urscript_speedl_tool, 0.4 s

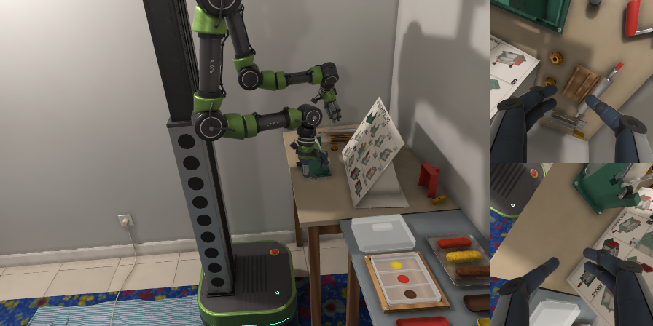R 188 738 1161, 34 91 24, 66 -41 63, 36, tips 0 -27 146, 12 26 146, -12 26 146. L 333 723 1598, 20 98 -9, -25 14 96, 42, tips 0 30 145, 12 -29 147, -12 -29 146. Base. Camera 1659, -6 50 86, 99 12 0

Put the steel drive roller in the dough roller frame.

speedl(in_tool([0.000, 0.000, 0.000, 0.00, 0.00, 0.00]), a=5) # right
rq_move(183) # right
set_thumb([0.000, 0.000, 0.000]) # right
set_index([0.000, 0.000, 0.000]) # right
set_middle([0.000, 0.000, 0.000]) # right
speedl(in_tool([-0.069, 0.107, 0.125, -0.25, 0.33, 0.63]), a=5) # left
rq_move(170) # left
set_thumb([0.000, 0.000, 0.000]) # left
set_index([0.000, 0.000, 0.000]) # left
set_middle([0.000, 0.000, 0.000]) # left
set_base([0.000, 0.000, 0.000])
